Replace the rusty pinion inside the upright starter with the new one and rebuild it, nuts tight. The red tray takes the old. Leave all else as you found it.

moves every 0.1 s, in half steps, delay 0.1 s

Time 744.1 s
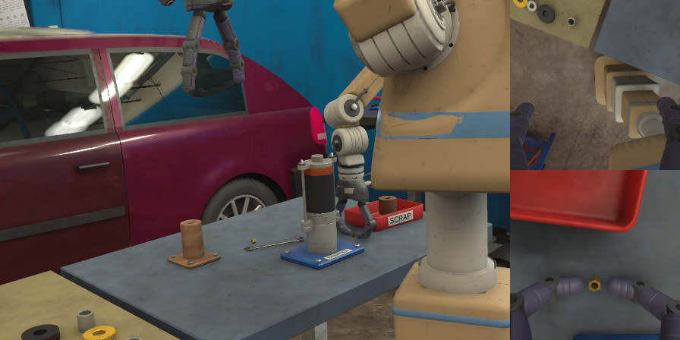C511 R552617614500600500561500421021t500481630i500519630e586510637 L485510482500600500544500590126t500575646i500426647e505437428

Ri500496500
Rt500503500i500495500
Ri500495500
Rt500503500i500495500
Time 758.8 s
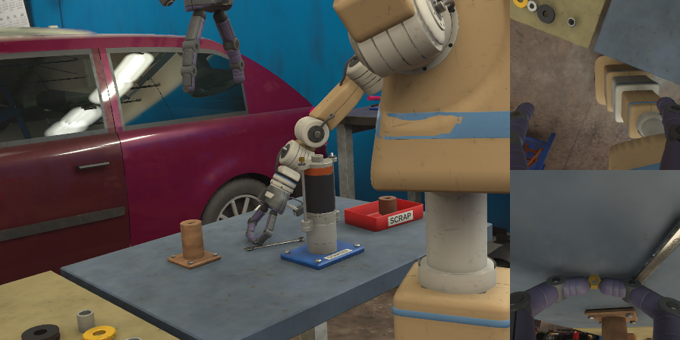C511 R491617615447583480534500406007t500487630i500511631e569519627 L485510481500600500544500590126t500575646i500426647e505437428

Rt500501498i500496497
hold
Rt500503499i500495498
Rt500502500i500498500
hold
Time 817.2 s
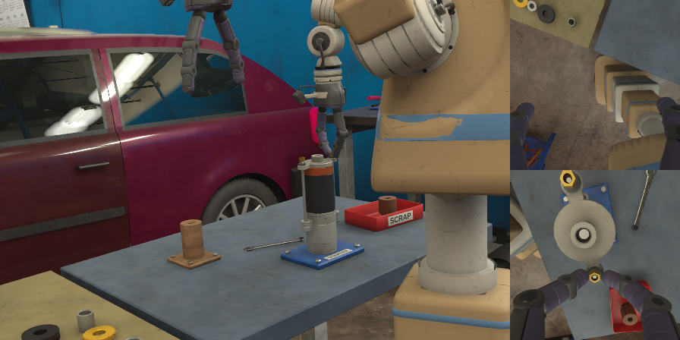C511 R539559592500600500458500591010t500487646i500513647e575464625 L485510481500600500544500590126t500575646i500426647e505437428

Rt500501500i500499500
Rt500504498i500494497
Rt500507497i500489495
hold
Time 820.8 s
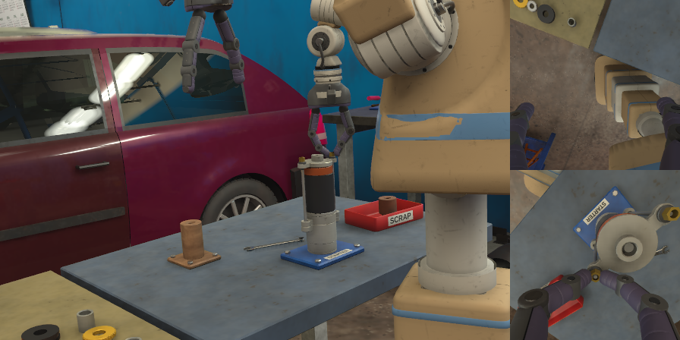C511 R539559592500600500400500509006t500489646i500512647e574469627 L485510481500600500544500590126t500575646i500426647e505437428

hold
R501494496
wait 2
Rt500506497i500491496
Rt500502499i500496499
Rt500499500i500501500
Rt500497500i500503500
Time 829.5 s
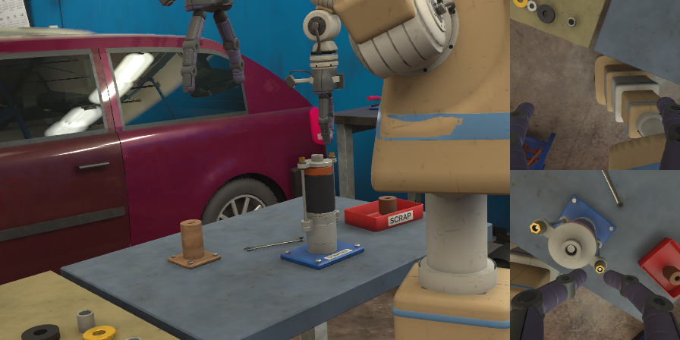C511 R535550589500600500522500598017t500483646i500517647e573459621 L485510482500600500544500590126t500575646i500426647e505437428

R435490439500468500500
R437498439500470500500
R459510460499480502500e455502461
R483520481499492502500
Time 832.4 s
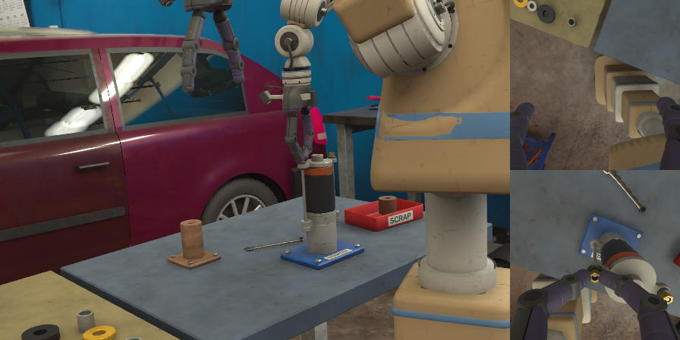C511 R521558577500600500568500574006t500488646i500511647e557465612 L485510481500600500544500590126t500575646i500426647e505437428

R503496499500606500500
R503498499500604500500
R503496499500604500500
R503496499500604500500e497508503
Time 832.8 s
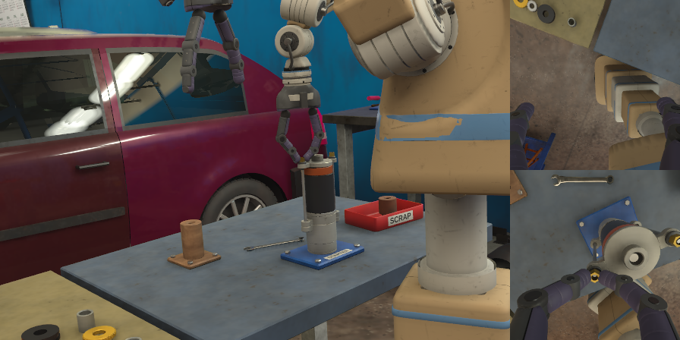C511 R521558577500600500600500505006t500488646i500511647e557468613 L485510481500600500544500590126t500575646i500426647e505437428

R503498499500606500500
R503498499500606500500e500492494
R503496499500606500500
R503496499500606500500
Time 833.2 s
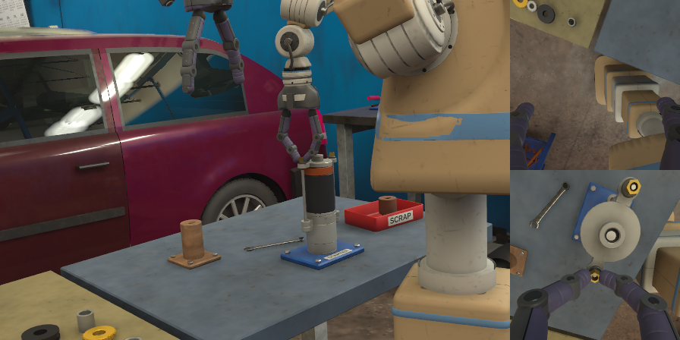C511 R521558577500600500568500426006t500488646i500511646e557468613 L485510481500600500544500590126t500575646i500426647e505437428

R503496499500604500500
R503496499500606500500e499492496
R503496499500606500500
R503496499500606500500e499498497
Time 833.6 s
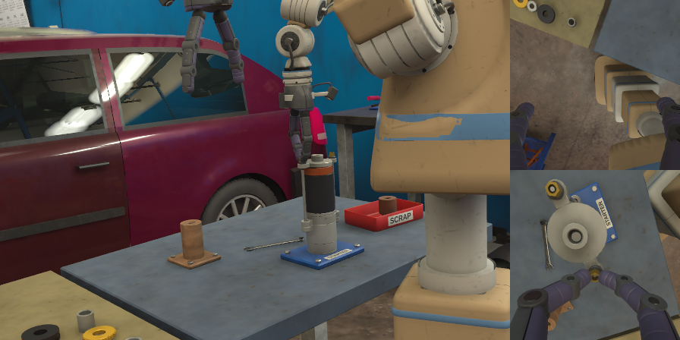C511 R521558577500600500506500400006t500488646i500511647e556468613 L485510481500600500544500590126t500575646i500426647e505437428

R503496499498604499500
R503496499500604500500e499498497
R503498499500604500500e499492496
R503496499500606500500
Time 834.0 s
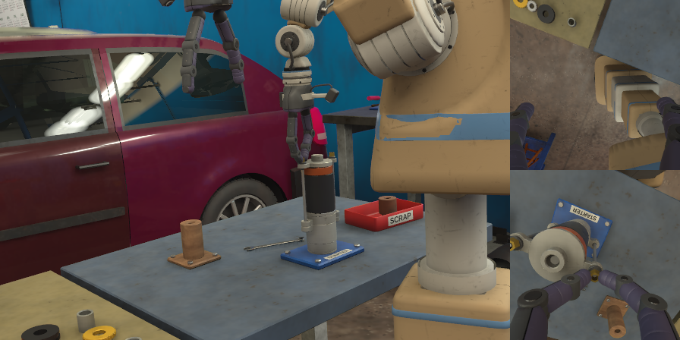C511 R521558577500600500434500425006t500488646i500511647e556468613 L485510481500600500544500590126t500575646i500426647e505437428

R503496499500604500500
R503496499500606500500e499508504
R503496499500596500500
R503496499500560500500
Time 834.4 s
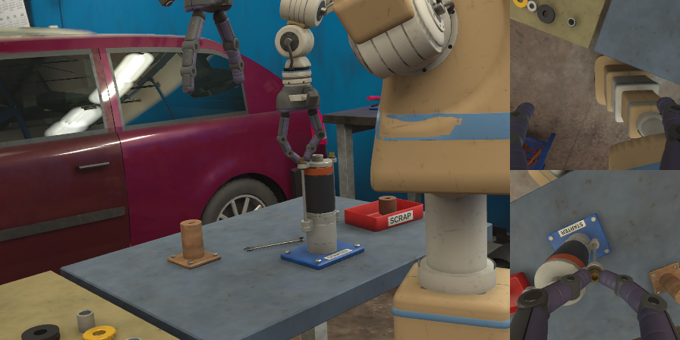C511 R521558577500600500400500491006t500488646i500511647e556469613 L485510481500600500544500590126t500575646i500426647e505437428

R503496499500522500500
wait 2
Rt500506497i500492497
Rt500502499i500497499
Rt500499500i500501500
Rt500497500i500503500
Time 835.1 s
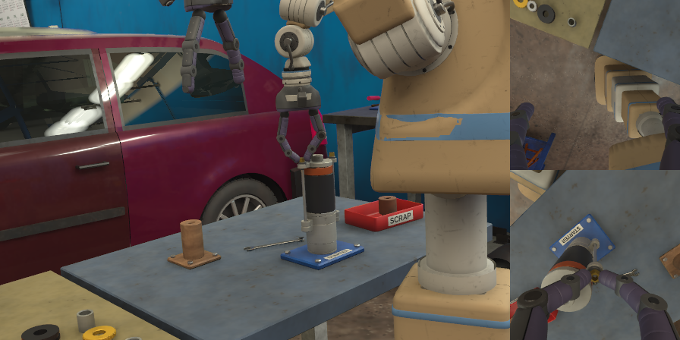C511 R521558577500600500400500501007t500488646i500512647e556470613 L485510481500600500544500590126t500575646i500426647e505437428

Rt500496500i500504500
hold
hold
hold
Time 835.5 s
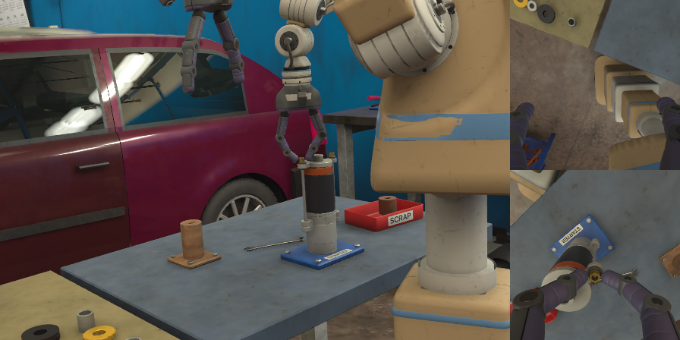C511 R521558577500600500400500500015t500483646i500516647e556470613 L485510481500600500544500590126t500575646i500426647e505437428

R502498501499494502500
R503498499499456502500
R504496499500416500500
R504496499500394500500e501486492
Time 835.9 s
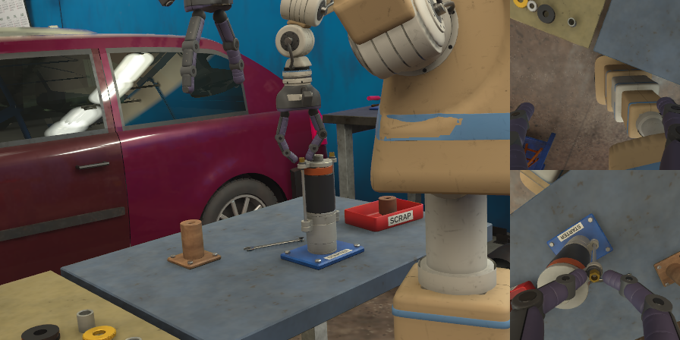C511 R521558577500600500405500469016t500483646i500516647e556469614 L485510481500600500544500590126t500575646i500426647e505437428

R503496499500392500500
R503496499500392500500
R503498499500392500500
R503498499500392500500e501488492
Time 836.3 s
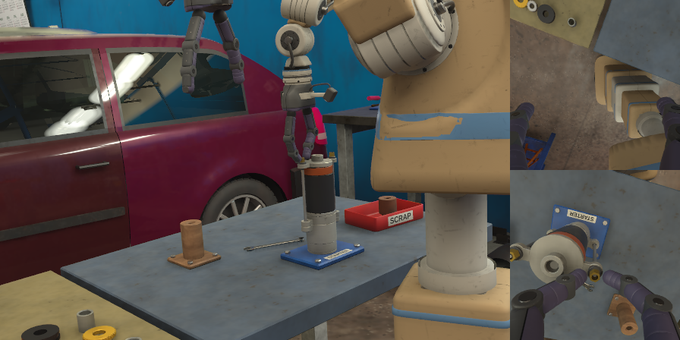C511 R521558577500600500456500410016t500483646i500516647e557467613 L485510481500600500544500590126t500575646i500426647e505437428

R502498501500392500500
R503498499500392500500
R503498499500392500500
R503498499499392502500e501486490
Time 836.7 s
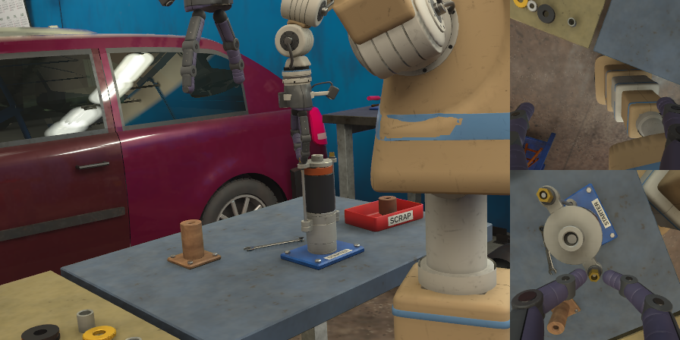C511 R521558577500600500544499410016t500483646i500516647e557464611 L485510481500600500544500590126t500575646i500426647e505437428

R504498501499394502500
R504496501500392500500
R503496499500392500500
R503498499499390502500
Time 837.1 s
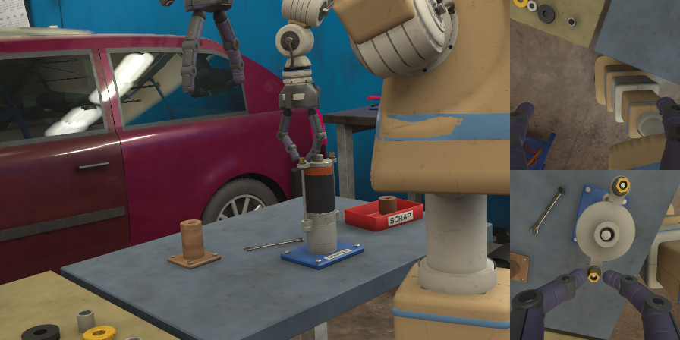C511 R522558577500600500595499470016t500483646i500516647e558462609 L485510481500600500544500590126t500575646i500426647e505437428

R502498501500394500500e500486489
R502498501500394500500
R503498499500390500500
R503498499499392502500
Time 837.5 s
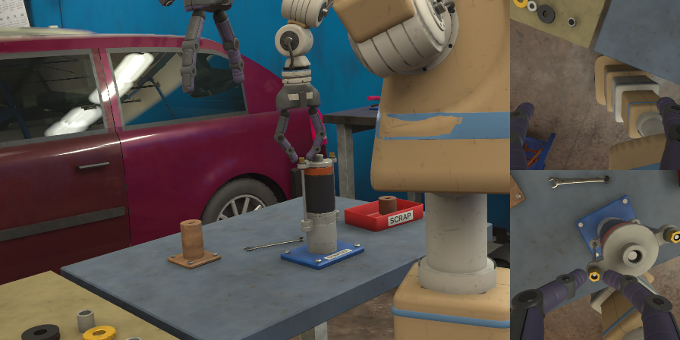C511 R522558577501600500592499539016t500483646i500516647e558459607 L485510481500600500544500590126t500575646i500426647e505437428

R502498501499392502500e502488488
R502498501499392502500
R503498499500394500500
R503498499500392500500e496502499
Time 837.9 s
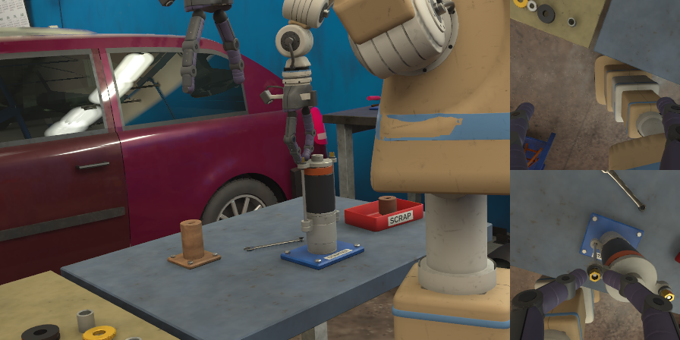C511 R521558577501600500527500596016t500483646i500516647e558456605 L485510481500600500544500590126t500575646i500426647e505437428

R502498501500392500500
R502500501499392502500
R502500501499400502500
R503498499500434500500
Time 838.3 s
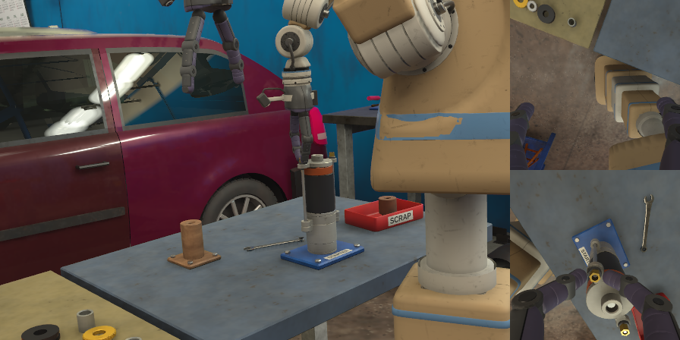C511 R521558577500600500461500592016t500483646i500516647e558456605 L485510481500600500544500590126t500575646i500426647e505437428

hold
R503498499500496500500
hold
Rt500506500i500494500
hold
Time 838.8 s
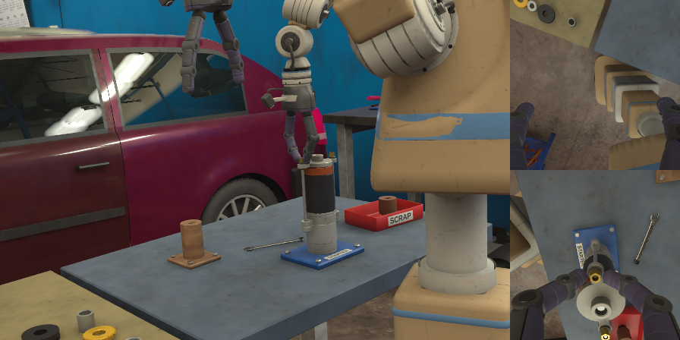C511 R521558577500600500450500587016t500483646i500516647e558456604 L485510481500600500544500590126t500575646i500426647e505437428

R504498501t500506500i500494500
Rt500501499i500497499
Rt500504498i500493497
Rt500508496i500488494
R503498499500508500500
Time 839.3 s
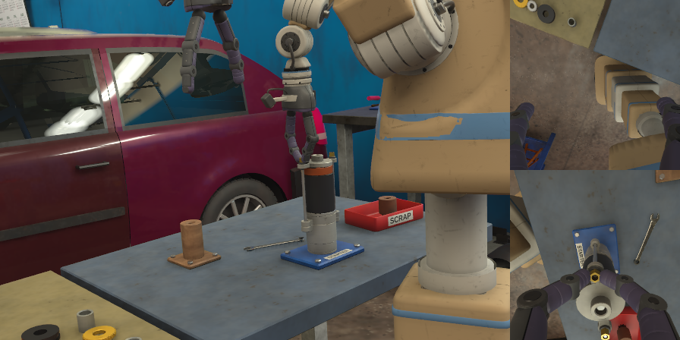C511 R521558577500600500451500587006t500488646i500511647e558456605 L485510481500600500544500590126t500575646i500426647e505437428

R503498499500544500500t500508497
R504496499500584500500i500489496
R504496499500604500500
R504498501500610500500e497510508
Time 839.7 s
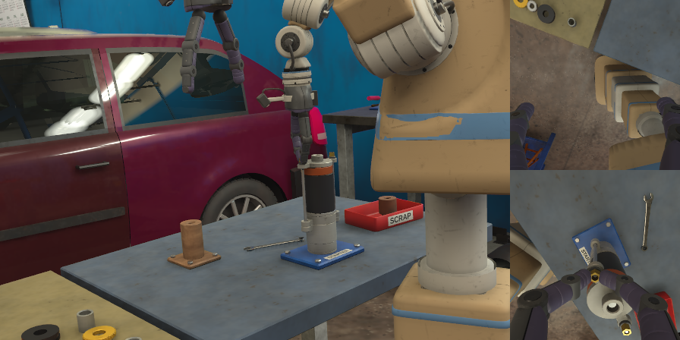C511 R521558577500600500500500600006t500488646i500511647e558458607 L485510481500600500544500590126t500575646i500426647e505437428

R504498501502610501500
R504496499502610501500
R504498499500606500500
R503498499500608500500
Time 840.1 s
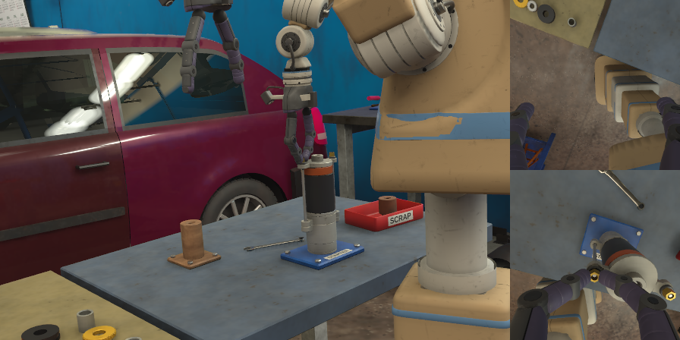C511 R522559577500600500579500561006t500488646i500511647e558460608 L485510481500600500544500590126t500575646i500426647e505437428

R503496499500608500500
R504498499500608500500e498510506
R504498499500608500500
R504496499500610500500
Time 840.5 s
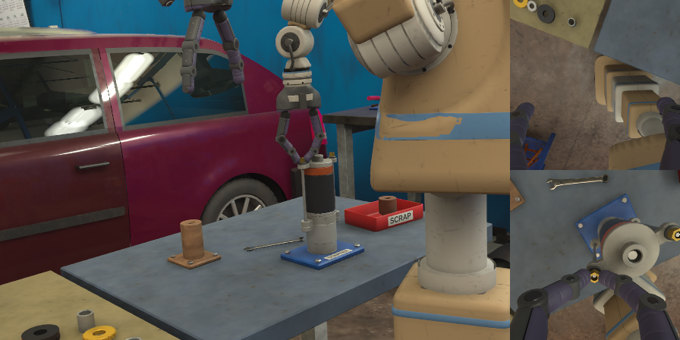C511 R522559577500600500600500496006t500488646i500510647e557463610 L485510481500600500544500590126t500575646i500426647e505437428

R503496499500610500500
R503498499500608500500e496510505
R503498499500610500500
R503496499500606500500
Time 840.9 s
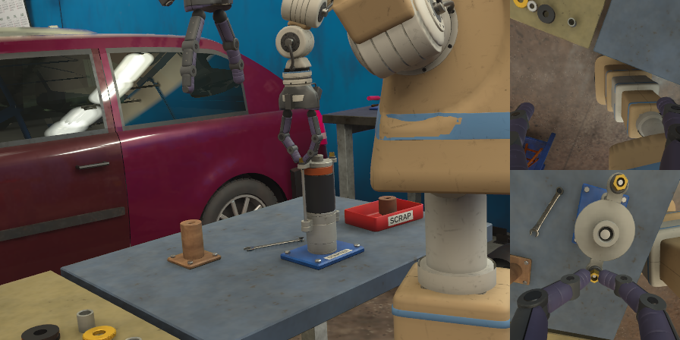C511 R521559577500600500565500424006t500488646i500510647e557465612 L485510481500600500544500590126t500575646i500426647e505437428

R503496499500606500500
R504498499500608500500e499510504
R504498499500608500500
R503496499500610500500
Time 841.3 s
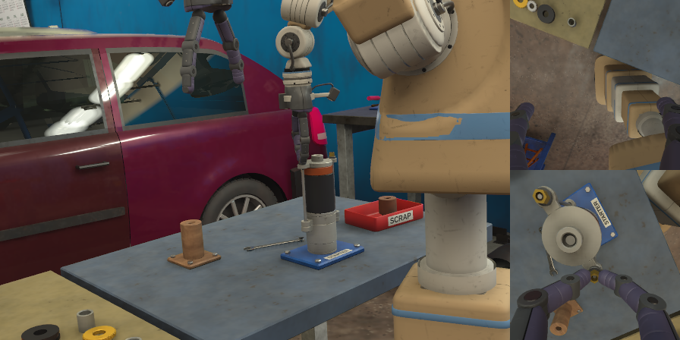C511 R521559577500600500491500400006t500488646i500511647e557468613 L485510481500600500544500590126t500575646i500426647e505437428

R502496501500608500500
R504498501500608500500e500498500
R504496499500608500500e502488494
R503496499500608500500
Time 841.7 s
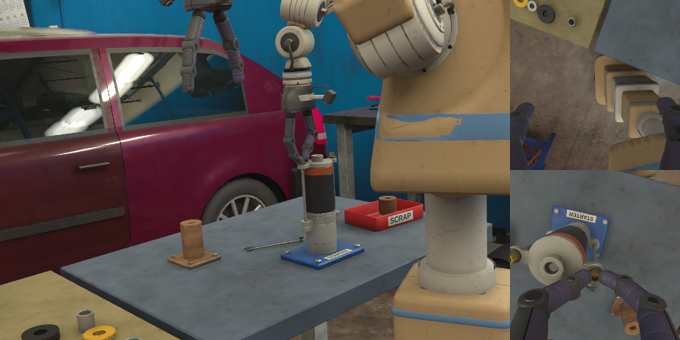C511 R521559577500600500423500437006t500489646i500511647e556468613 L485510481500600500544500590126t500575646i500426647e505437428

R503496499500610500500
R502496501499602502500e499508504
R503498499499564502500
R503496499500522500500
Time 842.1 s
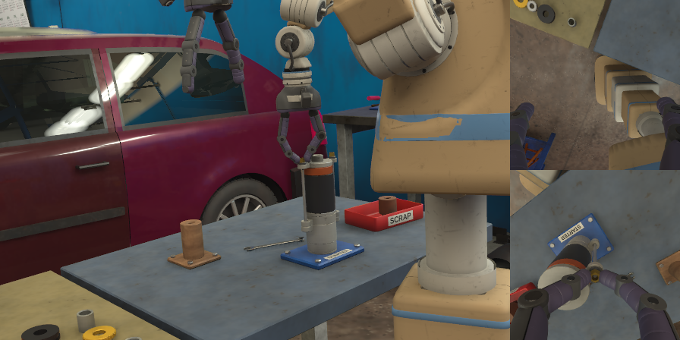C511 R521559577500600500400500499006t500489646i500511647e556469614 L485510481500600500544500590126t500575646i500426647e505437428

hold
R503496499500500500500
hold
Rt500507497i500490496
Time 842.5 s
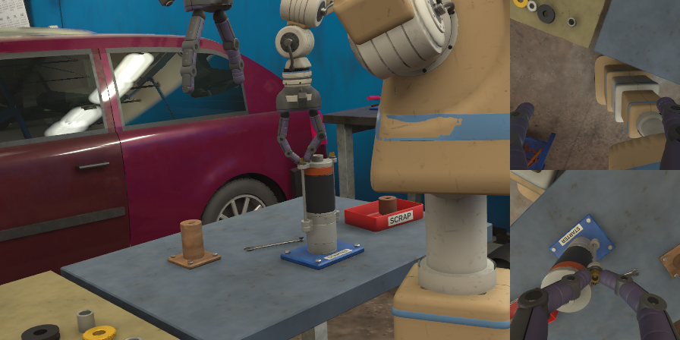C511 R521558577500600500400500501006t500488646i500511647e556469613 L485510481500600500544500590126t500575646i500426647e505437428

Rt500503499i500496499
Rt500499500i500501500
Rt500497500i500503500
Rt500495500i500504500
Ri500504500
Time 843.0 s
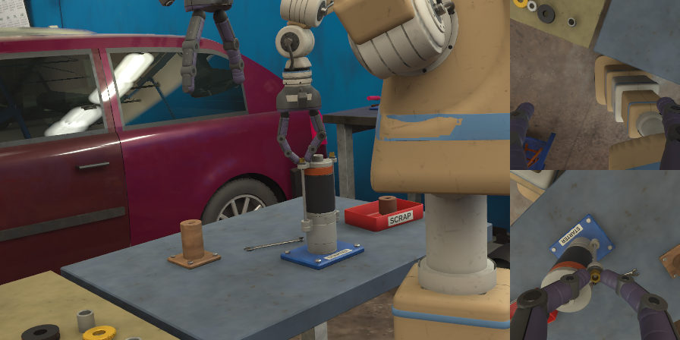C511 R521558577500600500400500501011t500486646i500514648e556469613 L485510481500600500544500590126t500575646i500426647e505437428

Rt500498500
Ri500501499
R502498501500498500500
R502498501500464500500
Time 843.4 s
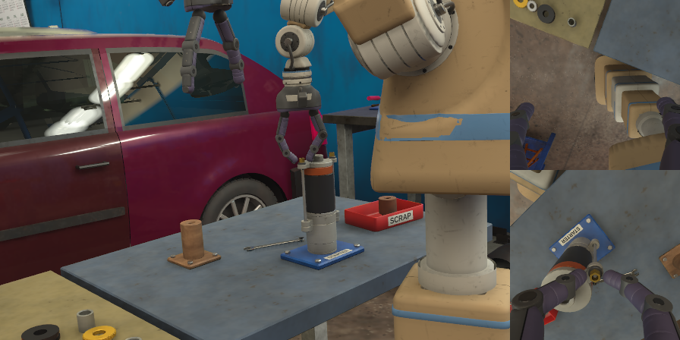C511 R521558577500600500400500497016t500483646i500516647e556469613 L485510481500600500544500590126t500575646i500426647e505437428

R504498499500422500500
R504496499500396500500
R503496499500390500500e502486494
R503498499500392500500
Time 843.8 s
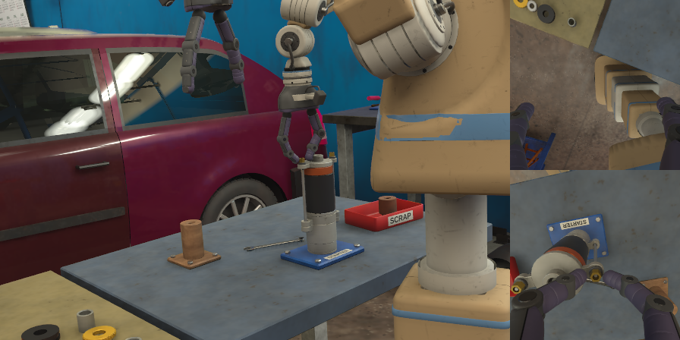C511 R521558577500600500422500437016t500483646i500516647e557468613 L485510481500600500544500590126t500575646i500426647e505437428

R503498499500394500500
R503498499500392500500e502488494
R503496499500390500500
R503496499500392500500
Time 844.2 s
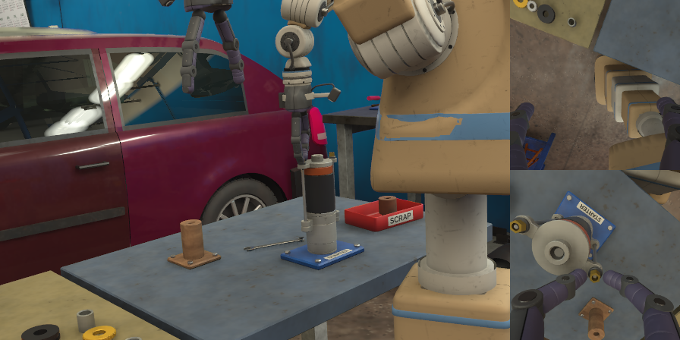C511 R522558577500600500502500400016t500483646i500516647e557465611 L485510481500600500544500590126t500575646i500426647e505437428

R503498499500392500500
R502498501499394502500e501488492
R504498501499392502500
R504498499500392500500
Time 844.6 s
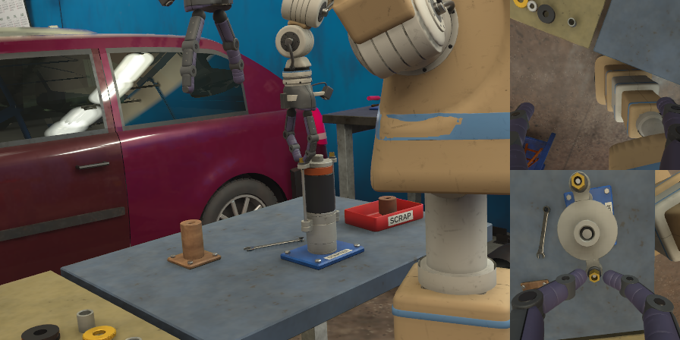C511 R522558577500600500565500424016t500483646i500516647e558463610 L485510481500600500544500590126t500575646i500426647e505437428

R503498499500390500500e500488489
R502498501500390500500
R503498499500392500500
R503498499500392500500
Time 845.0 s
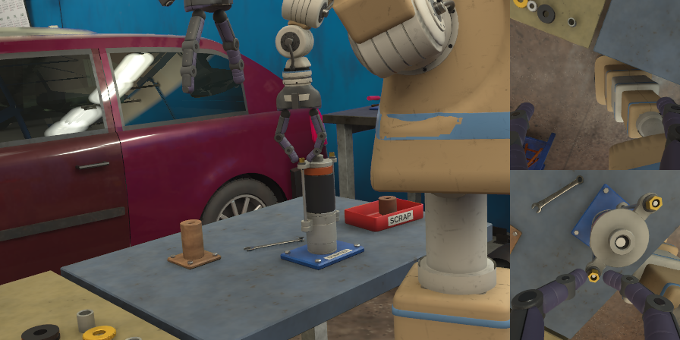C511 R522558577501600500600499505016t500483646i500516647e558460608 L485510481500600500544500590126t500575646i500426647e505437428

R502496501499392502500e502486488
R502498501499392502500
R503498499500392500500
R503498499500392500500
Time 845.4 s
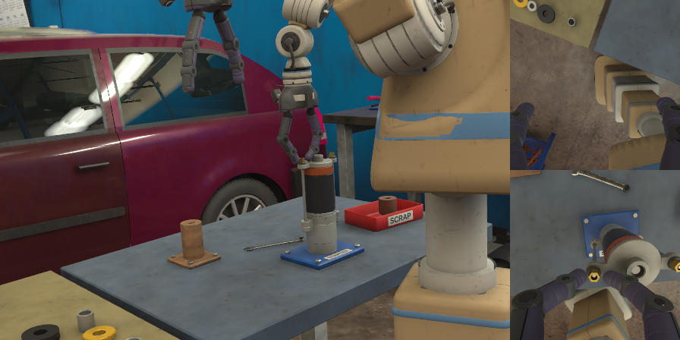C511 R522558577501600500566499575016t500483646i500516647e558457606 L485510481500600500544500590126t500575646i500426647e505437428

R502498501500390500500
R502498501499390502500e500502500
R502498501499394502500
R503500499500390500500
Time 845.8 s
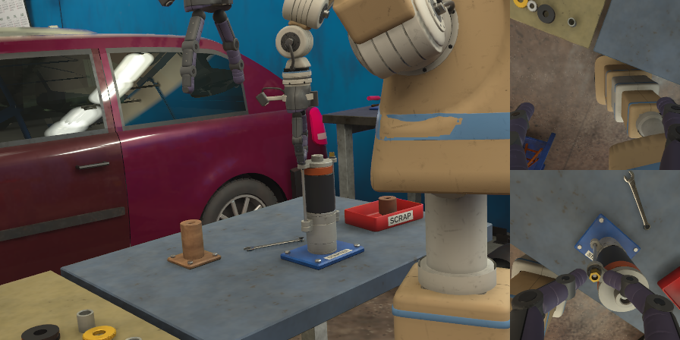C511 R521559577500600500501500600016t500483646i500516647e558457606 L485510481500600500544500590126t500575646i500426647e505437428

R503498499500394500500e496506501
R503498499500428500500
hold
R502498501500494500500
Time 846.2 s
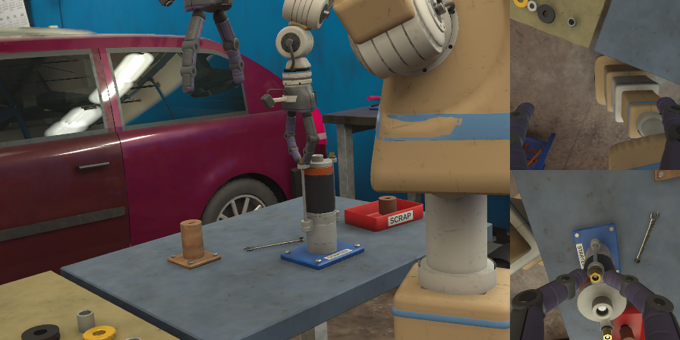C511 R521559577500600500451500587016t500483646i500516647e558457605 L485510481500600500544500590126t500575646i500426647e505437428

hold
hold
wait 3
R504500501
hold
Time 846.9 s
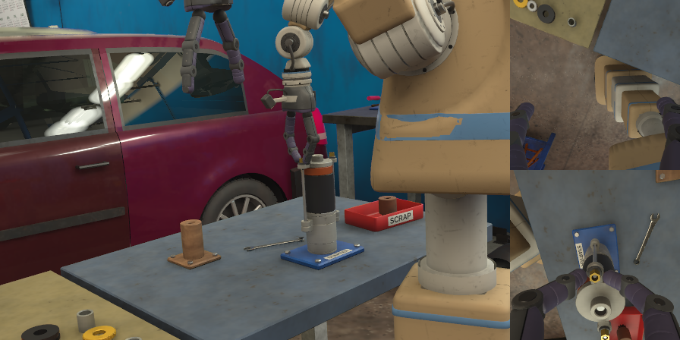C511 R521559577500600500450500587016t500483646i500516647e558457606 L485510481500600500544500590126t500575646i500426647e505437428

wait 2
R503496499t500506500i500495500
R503494499500508500500
R503496499500546500500t500506500i500495500
R503498499500586500500t500501500i500495500
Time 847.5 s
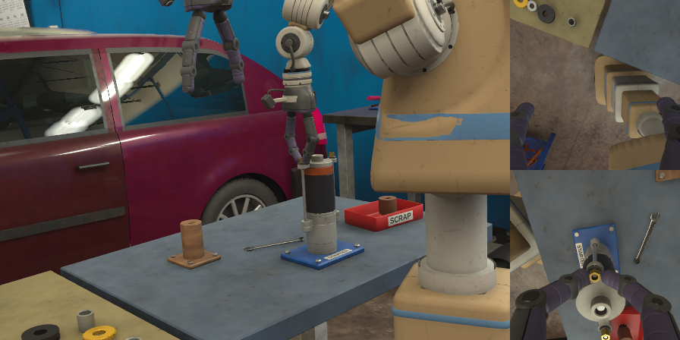C511 R522559577500600500456500590009t500487647i500513647e558458606 L485510481500600500544500590126t500575646i500426647e505437428

R503498499500606500500t500504498i500496498
R502498501500606500500t500507497i500492496
R502498501502608501500t500509496i500489495
R502498501502610501500
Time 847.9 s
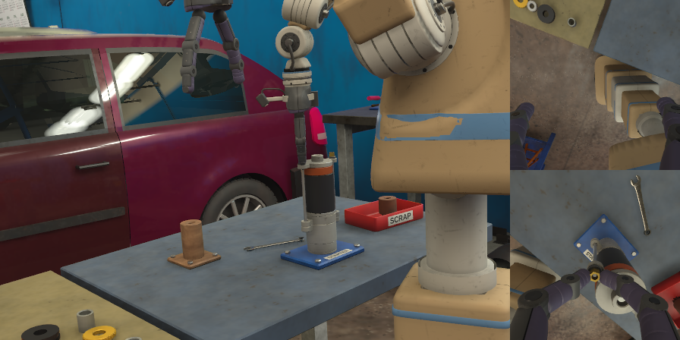C511 R522559577501600500530500595007t500488647i500511646e558461609 L485510481500600500544500590126t500575646i500426647e505437428

R503496499500610500500i500491496e498510506
R502496501500606500500
R504496501500606500500
R504498501500608500500
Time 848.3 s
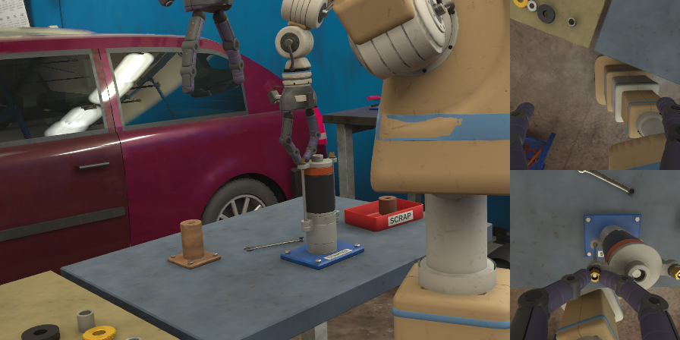C511 R521559577500600500594500535006t500488646i500511646e557464611 L485510481500600500544500590126t500575646i500426647e505437428

R504498501500608500500e496510505
R504496499500610500500
R504496499500608500500
R504498499501608498500
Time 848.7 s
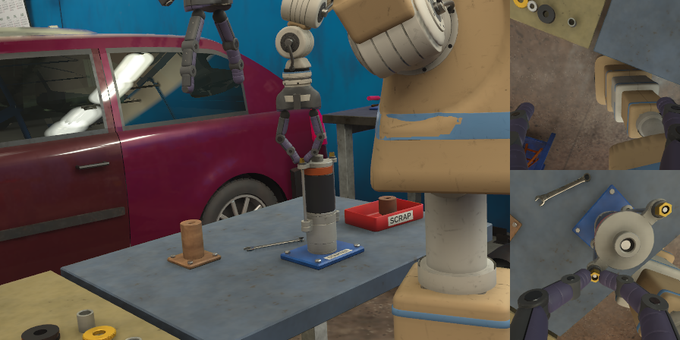C511 R521559577500600499594500466006t500488646i500511646e557466612 L485510481500600500544500590126t500575646i500426647e505437428

R504496499501608498500e497510503
R504496499500610500500
R504496499500608500500
R504496499500606500500e497510503
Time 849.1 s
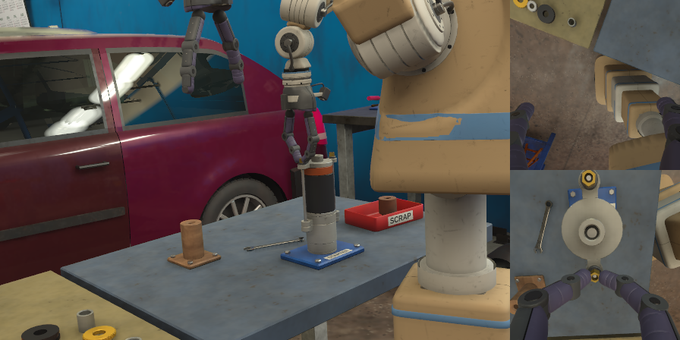C511 R521559577500600500540500408006t500488646i500511646e556469613 L485510481500600500544500590126t500575646i500426647e505437428

R504498499500608500500e498502499
R504496499500608500500e500492494
R504496499500610500500
R505496498498606499500e497506501
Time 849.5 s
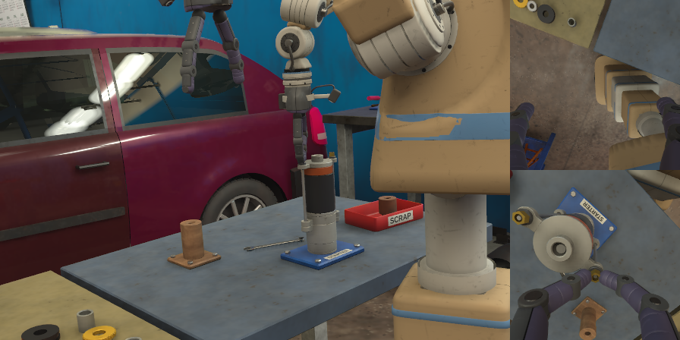C511 R521559577500600500462500407006t500489646i500512646e556469613 L485510481500600500544500590126t500575646i500426647e505437428

R503496499498610499500e497504501
R503496499500608500500e499492496
R503496497500606500500
R503496497500598500500
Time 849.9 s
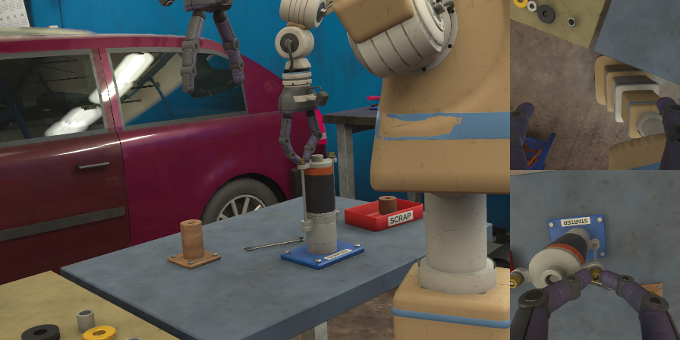C511 R521559577500600500404500473006t500489646i500512646e556468613 L485510481500600500544500590126t500575646i500426647e505437428

R503496499500562500500e499504502
R503496499500526500500
hold
hold
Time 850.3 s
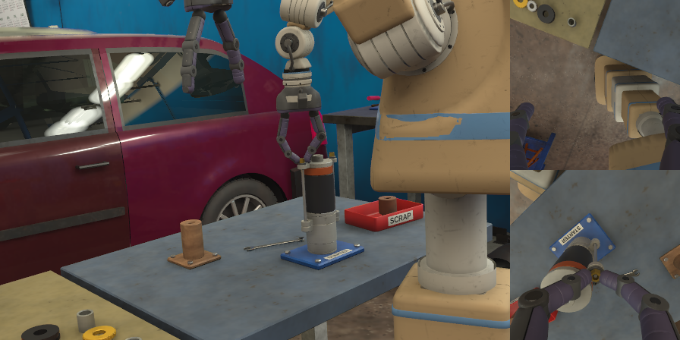C511 R521559577500600500400500501006t500489646i500512646e556469613 L485510481500600500544500590126t500575646i500426647e505437428

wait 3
R501494496
hold
hold
Rt500506498i500492497
Rt500502499i500497499
Rt500499500i500501500
Rt500497500i500503500
R503496499t500497500i500504500
